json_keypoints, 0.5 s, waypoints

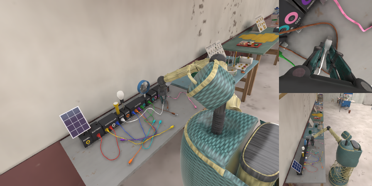R 749 -414 43, 0 0 -100, -86 -51 0, 17. Base. Camera -153 532 976, 68 -51 -52, -66 -74 -14
{"arm": {"points": [749.5, -413.8, 163.3, 764.9, -404.9, 43.3, 733.5, -423.8, 43.4]}, "base": [0.0, 0.0, 0.000]}

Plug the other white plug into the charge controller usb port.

{"arm": {"points": [749.9, -414.1, 176.1, 758.0, -409.5, 56.0, 740.8, -419.8, 56.2]}}
